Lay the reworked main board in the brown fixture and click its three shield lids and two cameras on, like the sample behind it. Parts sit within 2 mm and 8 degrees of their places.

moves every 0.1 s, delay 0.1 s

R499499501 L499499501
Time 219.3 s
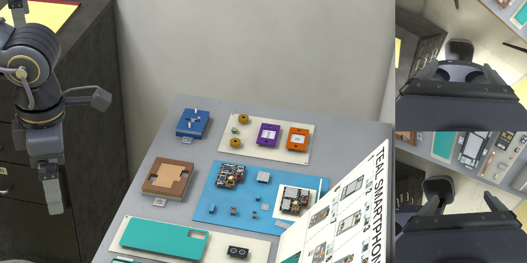C538 R444666430500600500523500403110e369586432 L412646522500600500523500403110e352583572

B503499496
B511496485
B521492470
L501501499 B530488455
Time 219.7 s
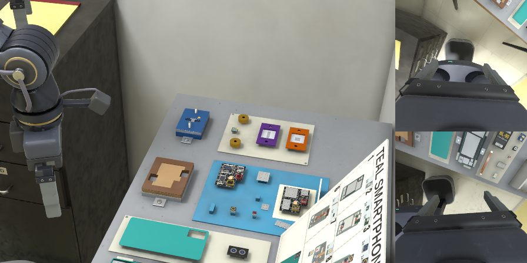C538 R445666425500600500519500402110e370586430 L417646518500600500519500402110e360583571

B538485444
B544482435
B547481430
B548480429
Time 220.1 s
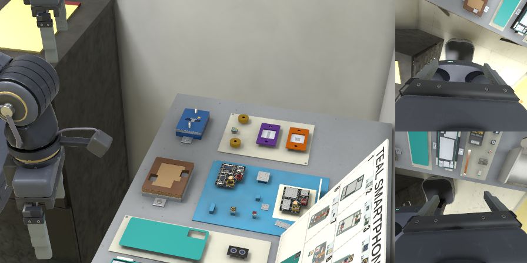C538 R447666402500600500499500400110e375586421 L438646499500600500500500400110e391583561

B546481432
B541483438
B537485444
R498499501 B529488457
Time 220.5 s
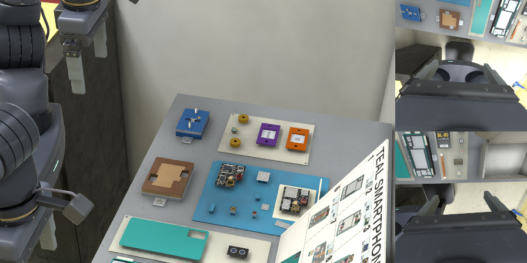C538 R445666378500600500480500402110e377586411 L455646475500600500480500402110e421583546

L499499502 B520492470
B509497485
hold
hold
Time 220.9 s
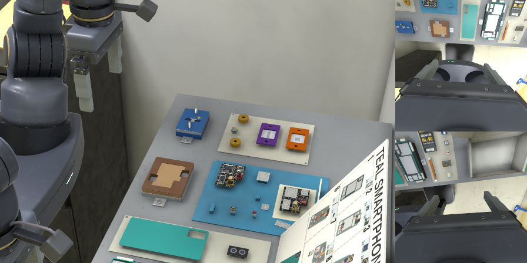C538 R443666372500600500475500403110e377586409 L458646468500600500475500403110e429583540

hold
hold
hold
hold
